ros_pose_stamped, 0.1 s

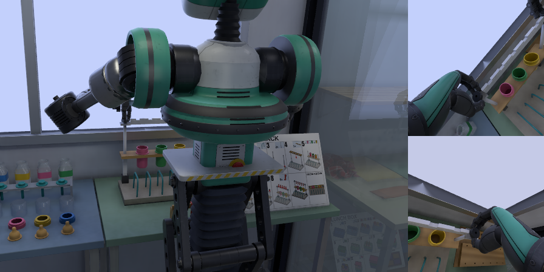R 571 -125 291, 0 -1 -100, 95 -32 0, 21, tips 7 29 124, 24 62 125, 6 67 126, -10 43 56, -22 42 51. L 568 173 290, 0 -1 -100, -95 32 0, 22, tips 19 -28 124, 24 -65 126, 5 -65 125, -10 -42 56, -22 -42 51. Base. Camera -945 391 724, 89 -33 -31, -32 -94 6
right_pose: {position: {x: 0.5706, y: -0.1249, z: 0.2911}, orientation: {x: 0.811, y: 0.585, z: -0.004, w: 0.005}}
right_gripper: {position: 0.0208}
right_thumb: {thumb_x: 0.0066, thumb_y: 0.0287, thumb_z: 0.1238}
right_index: {index_x: 0.0240, index_y: 0.0623, index_z: 0.1246}
right_middle: {middle_x: 0.0061, middle_y: 0.0668, middle_z: 0.1255}
right_ring: {ring_x: -0.0101, ring_y: 0.0426, ring_z: 0.0557}
right_little: {little_x: -0.0219, little_y: 0.0416, little_z: 0.0509}
left_pose: {position: {x: 0.5685, y: 0.1731, z: 0.2896}, orientation: {x: 0.583, y: -0.813, z: 0.002, w: 0.003}}
left_gripper: {position: 0.0219}
left_thumb: {thumb_x: 0.0191, thumb_y: -0.0283, thumb_z: 0.1242}
left_index: {index_x: 0.0238, index_y: -0.0651, index_z: 0.1256}
left_middle: {middle_x: 0.0055, middle_y: -0.0652, middle_z: 0.1250}
left_ring: {ring_x: -0.0098, ring_y: -0.0422, ring_z: 0.0563}
left_little: {little_x: -0.0219, little_y: -0.0417, little_z: 0.0511}
base: {forward: 0.0000, left: 0.0000, turn_left: 0.000}

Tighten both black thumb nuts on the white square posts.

right_pose: {position: {x: 0.5701, y: -0.1258, z: 0.2914}, orientation: {x: 0.795, y: 0.607, z: -0.003, w: 0.005}}
right_gripper: {position: 0.0233}
right_thumb: {thumb_x: 0.0072, thumb_y: 0.0278, thumb_z: 0.1238}
right_index: {index_x: 0.0240, index_y: 0.0648, index_z: 0.1246}
right_middle: {middle_x: 0.0060, middle_y: 0.0679, middle_z: 0.1255}
right_ring: {ring_x: -0.0106, ring_y: 0.0421, ring_z: 0.0563}
right_little: {little_x: -0.0212, little_y: 0.0408, little_z: 0.0516}
left_pose: {position: {x: 0.5687, y: 0.1720, z: 0.2892}, orientation: {x: 0.605, y: -0.796, z: 0.002, w: 0.003}}
left_gripper: {position: 0.0239}
left_thumb: {thumb_x: 0.0190, thumb_y: -0.0274, thumb_z: 0.1241}
left_index: {index_x: 0.0236, index_y: -0.0676, index_z: 0.1256}
left_middle: {middle_x: 0.0055, middle_y: -0.0667, middle_z: 0.1250}
left_ring: {ring_x: -0.0107, ring_y: -0.0426, ring_z: 0.0556}
left_little: {little_x: -0.0213, little_y: -0.0409, little_z: 0.0514}
base: {forward: 0.0000, left: 0.0001, turn_left: 0.000}
